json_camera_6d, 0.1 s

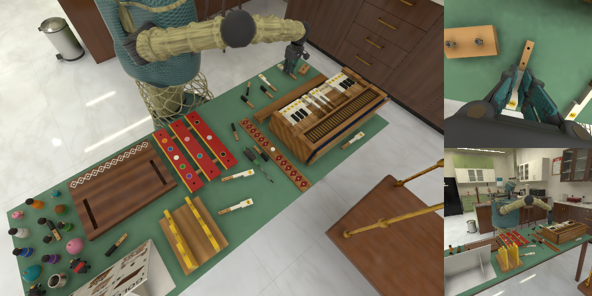R 383 -451 1240, 1 49 87, -84 48 -26, 12. Base. Camera 890, -1 -49 -87
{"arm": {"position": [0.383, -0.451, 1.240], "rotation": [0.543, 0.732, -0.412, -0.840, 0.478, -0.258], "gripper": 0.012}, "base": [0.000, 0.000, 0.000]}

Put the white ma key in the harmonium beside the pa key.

{"arm": {"position": [0.383, -0.462, 1.219], "rotation": [0.543, 0.731, -0.413, -0.840, 0.478, -0.257], "gripper": 0.007}, "base": [0.000, 0.000, 0.000]}
